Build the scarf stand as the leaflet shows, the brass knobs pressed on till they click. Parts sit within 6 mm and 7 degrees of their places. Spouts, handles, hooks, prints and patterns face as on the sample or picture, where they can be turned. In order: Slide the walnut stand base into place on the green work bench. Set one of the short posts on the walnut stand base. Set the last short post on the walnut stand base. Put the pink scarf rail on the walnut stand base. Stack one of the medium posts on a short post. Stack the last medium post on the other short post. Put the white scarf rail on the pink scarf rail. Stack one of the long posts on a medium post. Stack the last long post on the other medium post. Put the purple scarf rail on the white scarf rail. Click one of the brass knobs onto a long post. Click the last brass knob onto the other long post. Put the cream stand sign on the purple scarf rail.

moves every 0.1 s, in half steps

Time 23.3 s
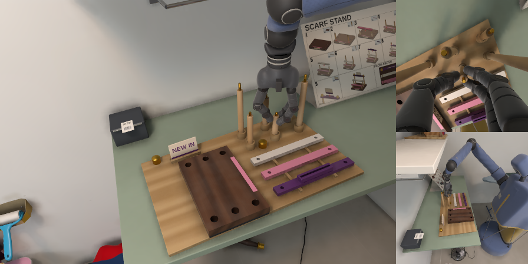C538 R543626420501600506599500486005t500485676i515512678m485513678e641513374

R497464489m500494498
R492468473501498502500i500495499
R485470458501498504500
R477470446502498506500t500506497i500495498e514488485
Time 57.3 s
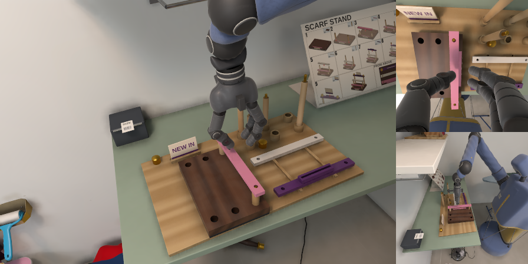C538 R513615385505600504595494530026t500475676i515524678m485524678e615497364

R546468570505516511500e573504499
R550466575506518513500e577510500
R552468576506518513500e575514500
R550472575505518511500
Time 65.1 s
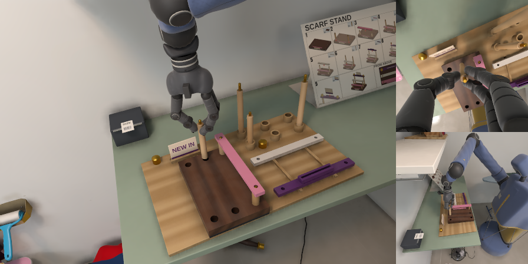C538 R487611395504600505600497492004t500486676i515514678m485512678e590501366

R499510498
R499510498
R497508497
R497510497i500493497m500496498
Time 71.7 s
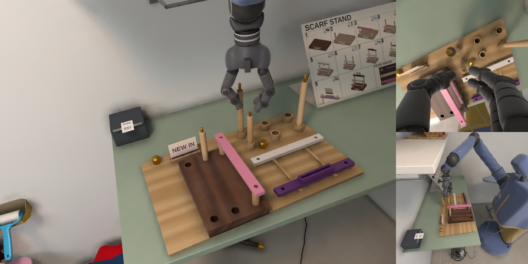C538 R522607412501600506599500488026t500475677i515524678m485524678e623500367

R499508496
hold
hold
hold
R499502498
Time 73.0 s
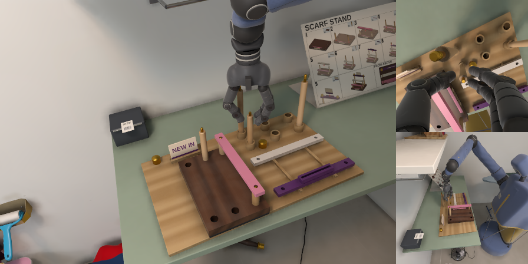C538 R522619412501600506599500488026t500475677i515524678m485524678e623505371

hold
hold
Rt500505500i500496500m500496500
Rt500506500i500495500m500495500
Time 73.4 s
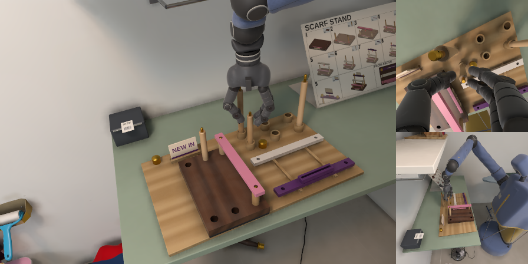C538 R522619412501600506599500488022t500477677i515522678m485522678e623505371

Rt500506500m500495500
Rt500506500i500495500m500495500
Rt500506500i500495500m500495500
Rt500506500i500495500m500495500
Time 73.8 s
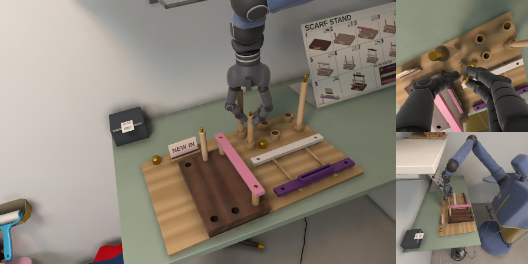C538 R522619412501600506599500488009t500485677i515516678m485516678e623505371

Rt500506500i500495500m500495500
Rt500501500i500499500m500499500
Rt500503498i500498499m500498499
Rt500506497i500496498m500495498
Rt500509496i500494497m500494497
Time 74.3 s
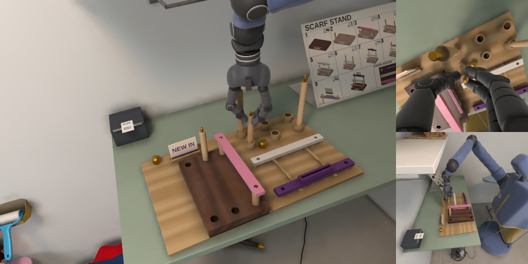C538 R522619412501600506599500488006t500486677i515515678m485515678e623505371

R498488499t500508497
R497478497m500494498
R499464496
R499454496i500495499
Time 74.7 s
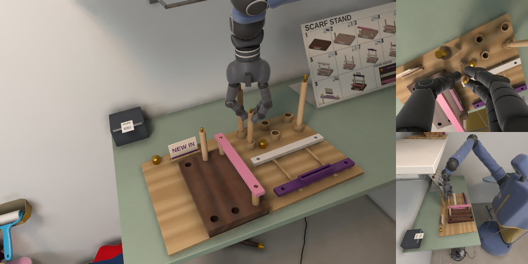C538 R522615412501600506599500488004t500487676i515514677m485515678e623504370

R498456494
R496466487
R490468474
R485464457500500500500
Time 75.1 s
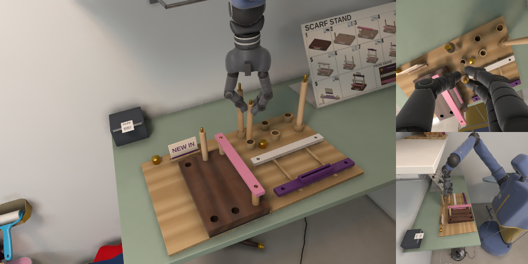C538 R521607409501600506599500488004t500487676i515514678m485515678e623500366

R481458437498500501500
R476454422e503476474
R471452413499500502500e503474474
R470454409497500503500e504480478
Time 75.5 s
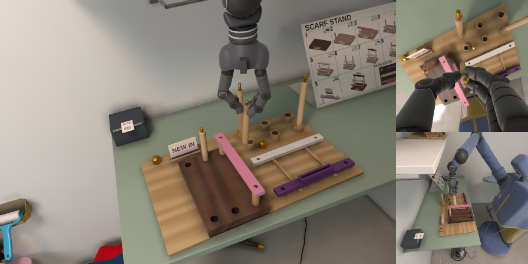C538 R517598393499600505599501488004t500487676i515514678m485515678e623494361

R468464409495500504500e504488486
R468478409495500506500
R469494413497500505500
R471508417
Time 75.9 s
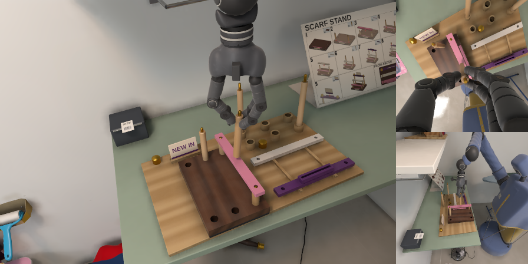C538 R510593374496600504599504488004t500487676i515514678m485515678e623492358

R473524418
R478536419499500498500e474506510
R486544425501500496500e464502507
R490546432502500493500e461504508
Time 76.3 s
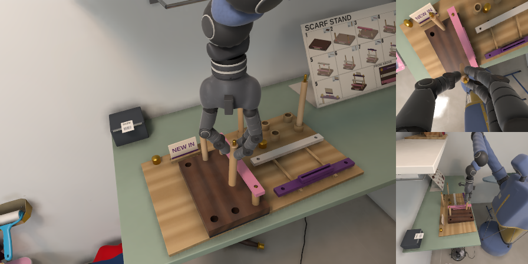C538 R506601357498600505599503488004t500487676i515514678m485515678e617492359

R492542446502500493500e463506509
R495534464501500496500e471508509
R499524482
R500516492
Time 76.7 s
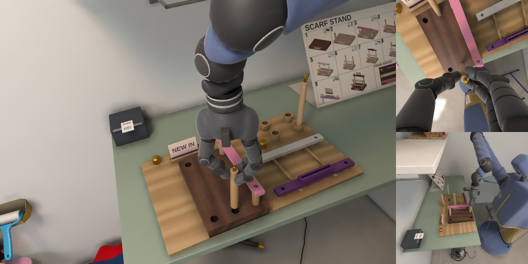C538 R505609349501600506599500488004t500487676i515514678m485515678e610493360

R499508496
hold
hold
hold
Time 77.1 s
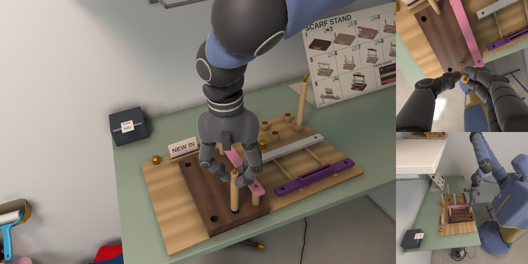C538 R505610349501600506599500488004t500487676i515514678m485515678e610494361

R496500501498500494500
R492502502498500492500
R492506500498500494500
R496508499499500496500
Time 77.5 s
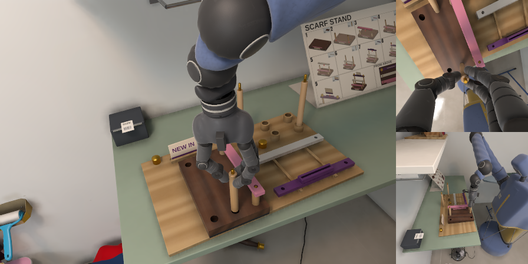C538 R504611349505600504599496488004t500487676i515514678m485515678e606494361

R500510500
R499510498
R499508496
R497508497
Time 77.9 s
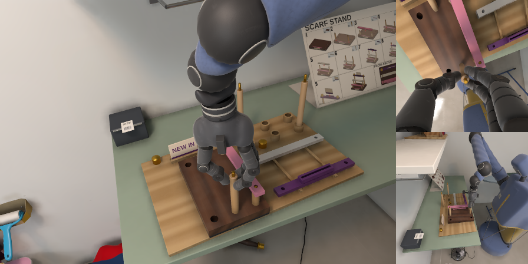C538 R504613349505600504599495488004t500488676i515514678m485515678e605495362

R498506499i500495498m500493498
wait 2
Rt500505498i500496498m500495498
R499500498t500502499i500499499m500498499
Rt500499500i500501500m500501500
Rt500498500i500502500m500502500
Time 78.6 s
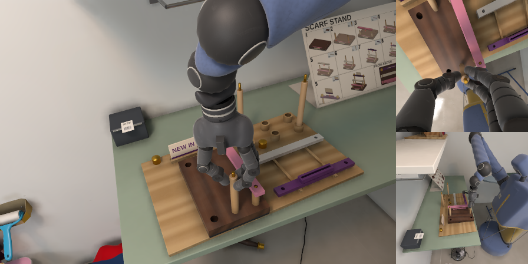C538 R504614349505600504599495488005t500487676i515514678m485516678e605495362

R497494497t500497500i500503500m500504500
R497486497t500496500i500505500m500504500
R497474497m500504500
R499468496m500502500
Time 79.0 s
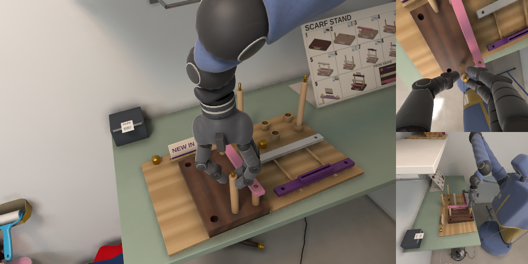C538 R504611349505600504599495488014t500483677i515518678m485520678e605494361

R499474496t500497500i500500501m500499500
R498482499
R498490499
hold
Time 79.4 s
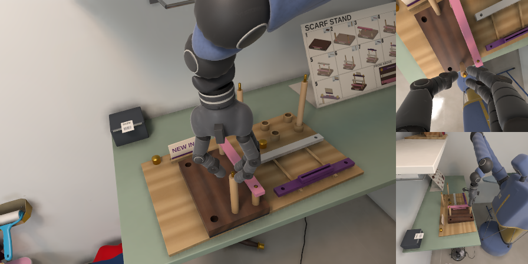C538 R504607349505600504599495488016t500480677i515519679m485519678e606492359

hold
Rt500504500i500495499m500496500
R499502496t500505500i500494499m500495500
Rt500505500i500494500m500495500
R498500499t500505500i500495500m500495500
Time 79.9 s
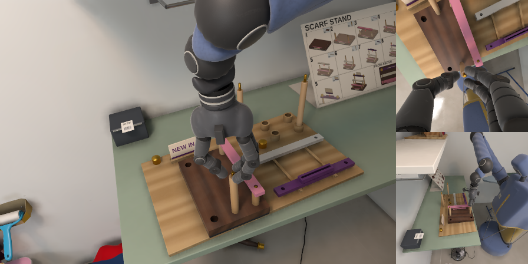C538 R504607349505600504599495488007t500484677i515514678m485515678e606493360

Rt500505500i500495500m500495500
Rt500505500i500495500m500495500
R499502498t500505500i500496500m500495500
R499506496t500502499i500498499m500498499
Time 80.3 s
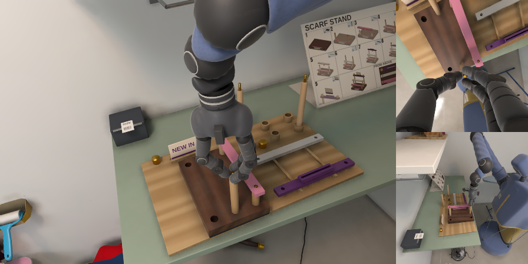C538 R504608349505600504599495488000t500490677i515508678m485509678e606493360

R499512496t500505498i500496498m500496498e499504504
R498516499e497506505
R498522499m500497499
R499526498
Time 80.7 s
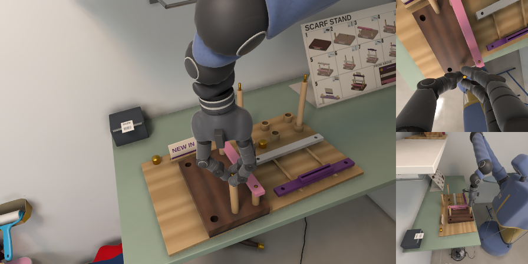C538 R504610349505600504599495488000t500491676i515507677m485508677e605493360

R499528498
R499526496
R499522496
hold
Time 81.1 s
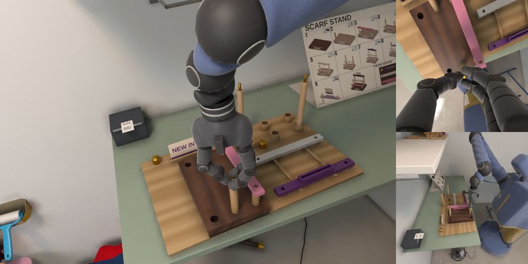C538 R503613349505600504599495488000t500491676i515507677m485508677e604495362

R499514498
R499508498
R499500498
R499494498
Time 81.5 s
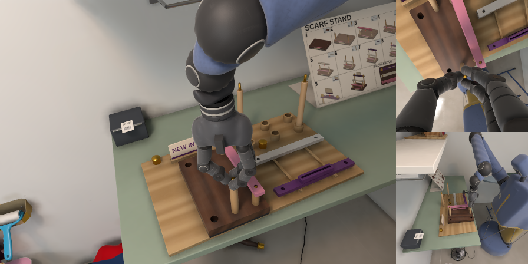C538 R503613349505600504599495488000t500492676i515507677m485507677e604495362

R499494498
hold
R499496496t500502499i500498500
Rm500499500
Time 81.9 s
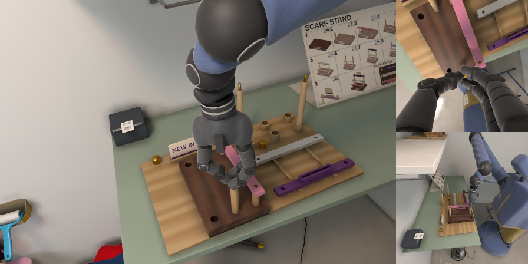C538 R504612349505600504599495488000t500493676i515506677m485507677e605495362

R499496496t500501500i500499500
R499488498t500496500i500504500m500504501
R499480498t500486501i500514501m500513501
R498472499t500481501i500520501m500519501
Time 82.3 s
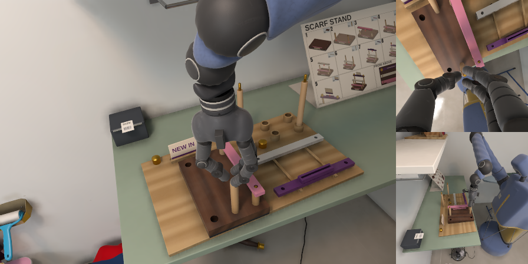C538 R504609349505600504599495488007t500484676i515514678m485514678e605494361

R498470499t500484501
R504478505500504500500t500491500i500510500m500510500
R512490513500508500500m500504500e521498500
R522502525500514500500e528506508
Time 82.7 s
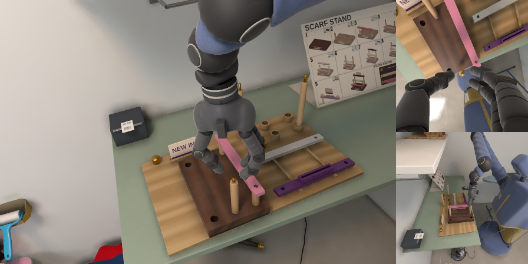C538 R506606352505600504599496484032t500472677i515527678m485527678e608492359

R529510533500520500500e534514517
R539520545501528502500e545524524
R547526553501532502500
R551528558501534502500
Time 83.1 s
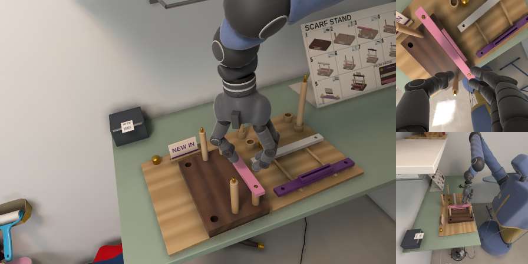C538 R515611362504600502593497463033t500472677i515527678m485527678e618497364

R552528560501536502500
R552530560501536502500
R553530559500534500500e554532521
R553530559500534500500e551530518
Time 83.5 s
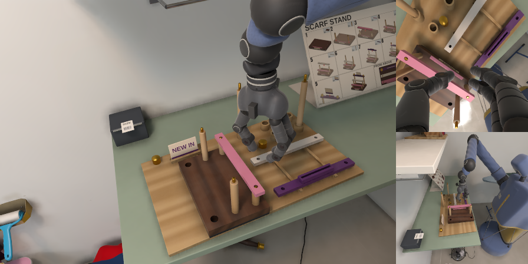C538 R527618376503600500580498440033t500472677i515527678m485527678e631504369

R552530560502536501500e553534517
R552530560502536501500e553536517
R552530560502536501500e553536515
R552528560501536502500e550536514
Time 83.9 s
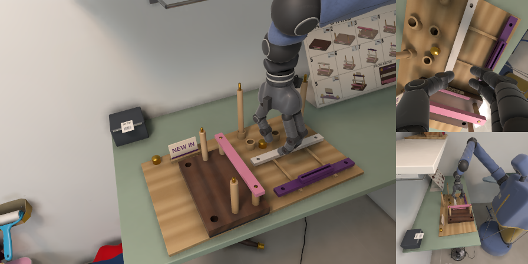C538 R539625390501600500560499420033t500472677i515527678m485527678e642512373

R551528558501534502500
R547528551502530499500
R538524543502526499500
R526520532502520499500
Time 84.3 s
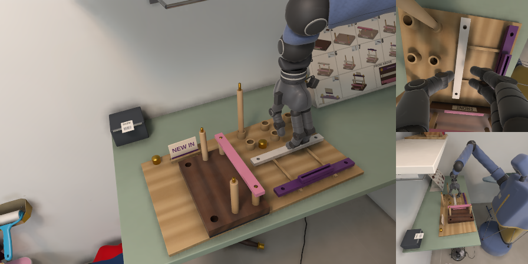C538 R549631401500600499541500409033t500472677i515527678m485527678e652519375

R519520521502514501500
R509518508
R502514499500502500500
R498506499
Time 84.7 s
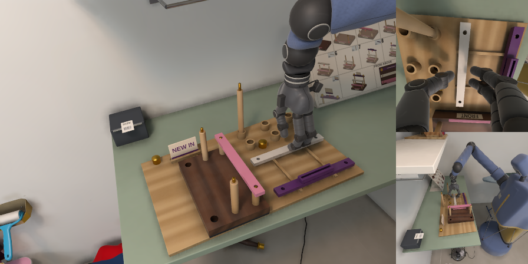C538 R551635403499600500536500407033t500472677i515527678m485527678e654523376

hold
R499498496
hold
R499500498
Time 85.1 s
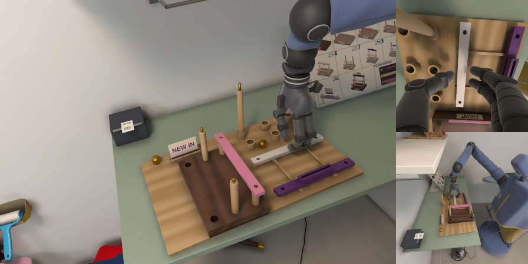C538 R551635403499600500536500407033t500472677i515527678m485527678e654523377

R499506498501500498500
R499512496
R499524496e494508506
R501532498e495514510
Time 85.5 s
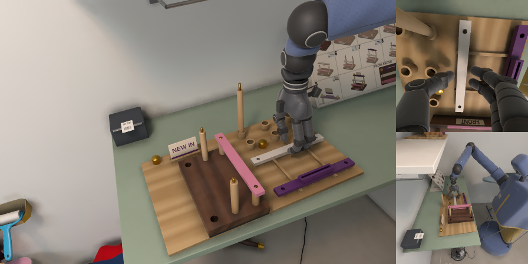C538 R551640403501600500536500407033t500472677i515527678m485527678e653524378

R499528498e497518511
R498518499502500499500e498514509
Re500510506
hold
